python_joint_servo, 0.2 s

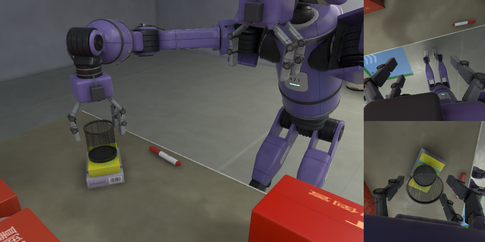R joints 101 67 -53 73 85 -101 -44, 697 -293 134, 0 0 -100, -95 30 0, 103. L joints 149 69 -84 108 123 -97 73, 484 69 328, 0 0 -100, 0 -100 0, 128. Torso joints 383. Camera 1090 379 530, -66 -60 -44, -67 75 -1
right.servo_j([1.766, 1.171, -0.924, 1.271, 1.486, -1.766, -0.774])
right.gripper.move(0.103)
left.servo_j([2.596, 1.203, -1.462, 1.891, 2.144, -1.688, 1.271])
left.gripper.move(0.128)
torso.move(0.383)

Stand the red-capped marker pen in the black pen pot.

right.servo_j([1.788, 1.178, -0.914, 1.274, 1.494, -1.796, -0.769])
left.servo_j([2.597, 1.204, -1.462, 1.892, 2.144, -1.688, 1.271])
